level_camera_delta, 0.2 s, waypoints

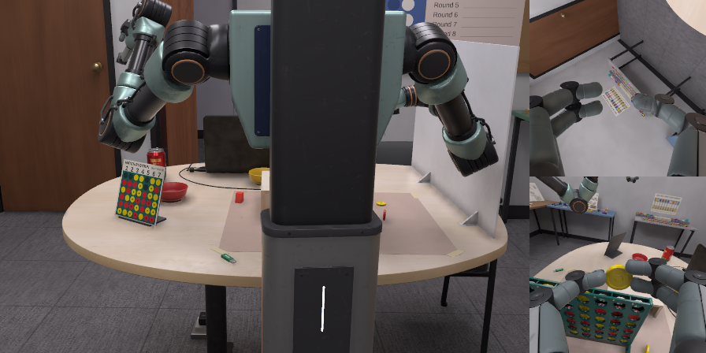R 253 235 1538, -99 16 -6, -9 -18 98, 22, tips 0 -21 129, 12 16 130, -12 21 131. L -409 82 1593, -56 42 72, -15 80 -58, 32, tips 0 25 130, 12 -24 131, -12 -24 131. Base. Camera 570, 0 28 96, 100 0 0

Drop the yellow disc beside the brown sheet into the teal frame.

R471542479503506513485t500506497i500498499m500494498 L500500500500500500499t500501499i500501500m500500500 B500499500
